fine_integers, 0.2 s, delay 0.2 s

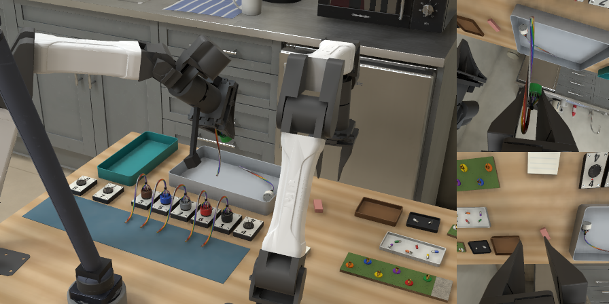R 407 -316 118, -1 -4 -100, -2 100 -4, 38. L 388 -99 181, 74 -27 -62, 24 96 -14, 24. Camera -740 -488 778, 83 28 -47, 33 -95 1
40677,-31643,11820,270,-31265,629,3799,38837,-9860,18064,1984,22404,-2883,2384

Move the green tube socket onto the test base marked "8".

42971,-22600,11109,104,-31864,1269,3798,39802,392,16928,2583,23197,-1822,1384
